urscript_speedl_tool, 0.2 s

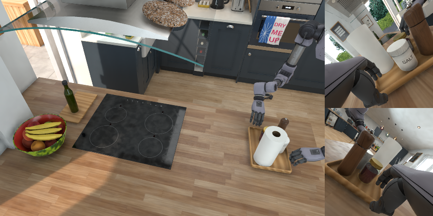R 614 1126 1020, -9 94 -33, -19 -34 -92, 44, tips 15 17 125, 23 77 126, 5 77 125, -13 77 122, -34 78 109. L 746 1119 728, -26 96 3, 95 26 -17, 44, tips 15 -17 125, 23 -77 125, 5 -77 126, -13 -77 122, -35 -78 109. Base. Camera 1192, 0 70 71, 100 0 0

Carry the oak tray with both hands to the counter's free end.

speedl(in_tool([-0.089, -0.047, -0.140, 0.00, 0.00, 0.00]), a=5) # right
rq_move(110) # right
set_thumb([0.000, -0.005, 0.000]) # right
set_index([0.001, 0.005, 0.000]) # right
set_middle([0.000, 0.006, 0.000]) # right
set_ring([-0.001, 0.005, 0.000]) # right
set_little([-0.003, 0.006, 0.000]) # right
speedl(in_tool([0.066, 0.080, -0.163, 0.00, 0.00, 0.00]), a=5) # left
rq_move(108) # left
set_thumb([0.000, 0.005, 0.000]) # left
set_index([0.001, -0.010, 0.000]) # left
set_middle([0.000, -0.006, 0.000]) # left
set_ring([-0.001, -0.006, 0.000]) # left
set_little([-0.003, -0.006, 0.000]) # left
set_base([0.000, 0.000, 0.00])
